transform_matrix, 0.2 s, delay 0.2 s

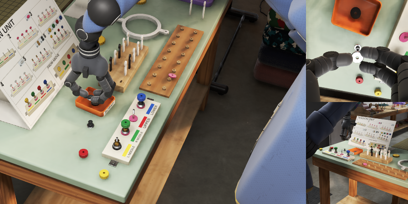R 679 188 969, 1 0 -100, -92 -39 -1, 12, tips 0 -19 158, 15 15 160, -15 15 160. Base. Camera -86 1071 2071, 37 -62 -69, -82 -56 6
matrix: 0.394 -0.919 0.008 0.679 -0.919 -0.394 0.004 0.188 -0.001 -0.009 -1.000 0.969; gripper: 0.012; thumb: 0.000 -0.019 0.158; index: 0.015 0.015 0.160; middle: -0.015 0.015 0.160
base: 0.000 0.000 0.000

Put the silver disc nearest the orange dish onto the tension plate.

matrix: 0.522 -0.853 -0.001 0.601 -0.853 -0.522 0.002 0.135 -0.002 0.000 -1.000 0.977; gripper: 0.000; thumb: 0.000 -0.014 0.156; index: 0.015 0.011 0.158; middle: -0.015 0.011 0.158
